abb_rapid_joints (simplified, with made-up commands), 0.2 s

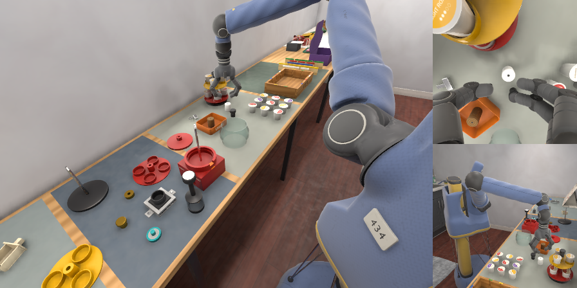R joints 33 130 -54 103 -68 28 -91, 267 -913 97, 0 0 -100, -99 16 0, 40, tips 0 -32 158, 15 30 160, -15 30 160. Torso joints 465. Base. Camera 465 77 579, -9 -77 -63, -98 18 -8
MoveAbsJ [32.5,130.1,-54.2,102.7,-68.3,28.3,-91.0], v10, fine, tool0;
g_MoveTo 40.1;
Set_thumb [0.0,-32.3,158.4];
Set_index [15.2,30.4,160.5];
Set_middle [-15.2,30.2,160.2];
Set_torso [465.1];
Set_base [0.0,0.0,0.0];

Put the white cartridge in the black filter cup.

MoveAbsJ [33.4,129.5,-56.1,102.8,-67.4,26.8,-88.7], v100, fine, tool0;
Set_thumb [0.0,-32.2,158.4];
Set_index [15.2,31.2,160.5];
Set_middle [-15.2,30.3,160.2];
